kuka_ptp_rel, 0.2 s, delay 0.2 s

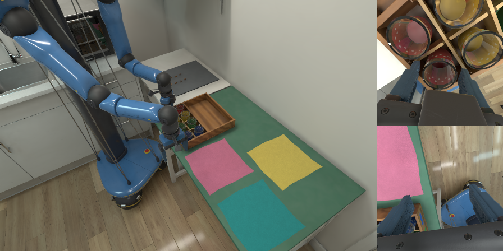R joints -7 35 60 0 -95 -143, 636 -151 162, 0 0 -100, -50 -87 0, 94. L joints -12 -5 101 0 -95 26, 398 147 74, 0 0 -100, 24 -97 0, 67. Torso joints 774. Base. Camera 1019 -601 920, -39 58 -71, 87 49 -7

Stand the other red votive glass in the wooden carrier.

R: PTP_REL {A1 -0.10, A2 -1.12, A3 1.95, A4 0.00, A5 -0.81, A6 0.76}
R: GRIP(54.0)
L: PTP_REL {A1 -0.06, A2 -0.05, A3 2.26, A4 -0.01, A5 -2.19, A6 0.06}
